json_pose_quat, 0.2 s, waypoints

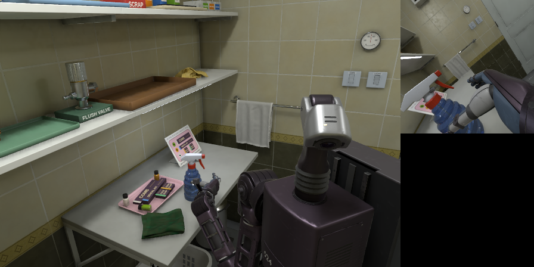R 90 -536 979, 11 -98 -14, -99 -11 0, 81, tips 13 -11 103, 18 89 104, 4 90 105, -10 90 102, -23 85 87. Base. Camera 424 376 1564, -32 -87 -37, -93 36 -4
{"arm": {"position": [0.090, -0.536, 0.979], "rotation": [0.438, 0.564, -0.503, 0.488], "gripper": 0.081, "thumb": [0.013, -0.011, 0.103], "index": [0.018, 0.089, 0.104], "middle": [0.004, 0.090, 0.105], "ring": [-0.010, 0.090, 0.102], "little": [-0.023, 0.085, 0.087]}, "base": [0.000, 0.000, 0.000]}

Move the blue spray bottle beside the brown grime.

{"arm": {"position": [0.104, -0.553, 0.980], "rotation": [0.437, 0.562, -0.505, 0.489], "index": [0.017, 0.090, 0.104], "little": [-0.024, 0.088, 0.086]}}
